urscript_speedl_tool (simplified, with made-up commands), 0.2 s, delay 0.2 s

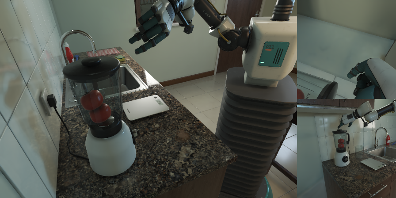R -39 112 466, -86 48 -18, 23 5 -97, 57, tips 15 -2 125, 15 96 125, 6 43 74, -10 41 66, -22 40 59. Camera 518, -3 52 85, 100 5 0

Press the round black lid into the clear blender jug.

speedl(in_tool([0.002, -0.001, -0.005, -0.01, -0.01, -0.01]), a=5)
rq_move(104)
set_thumb([0.000, 0.000, 0.000])
set_index([0.000, 0.000, 0.000])
set_middle([0.000, 0.000, 0.000])
set_ring([0.000, 0.000, 0.000])
set_little([0.005, -0.005, 0.004])
